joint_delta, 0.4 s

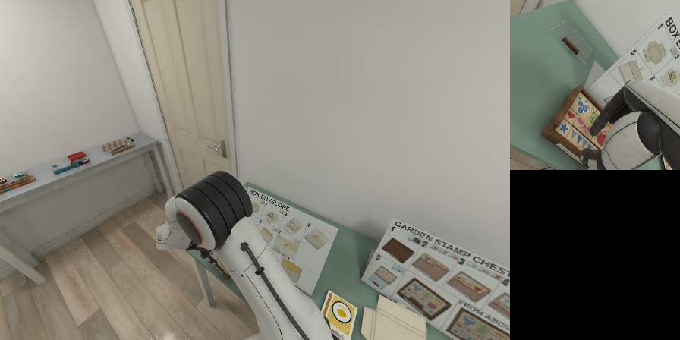R joints -35 34 110 -62 72 99, 507 151 55, -21 -13 -97, 51 -86 1, 13, tips 21 42 177, 22 89 178, 10 64 89, -14 61 80, -31 59 72. Torso joints 580. Base. Camera 26 132 844, 78 -24 -57, -29 -96 0

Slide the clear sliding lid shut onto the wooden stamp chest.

R500497500501503497503t500498500i499504500m500497511r500497510l501496508 B500500500
